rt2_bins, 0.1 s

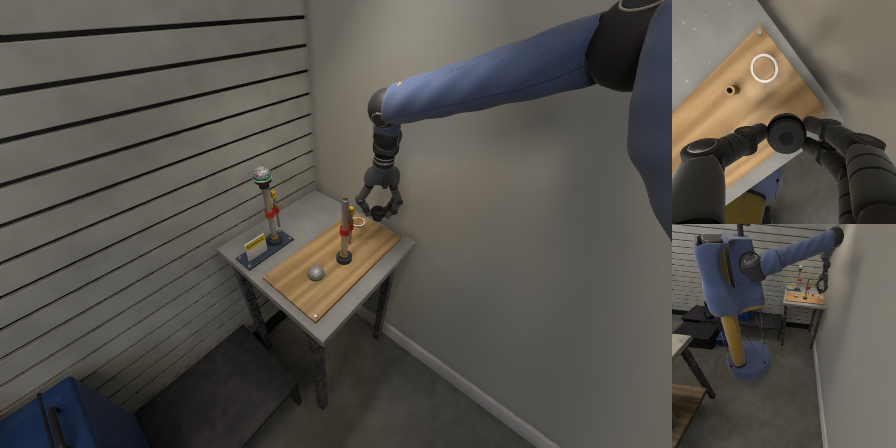R 880 22 902, 1 1 -100, 29 -96 0, 43, tips 0 -32 176, 15 33 178, -15 33 178. Base. Head 11 40. Camera 141 14 1463, 74 15 -65, 20 -98 0

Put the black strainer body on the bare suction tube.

0 123 132 146 128 128 143 208 128 128 128 128 128 128 128 128 128 128 128 128 128 128
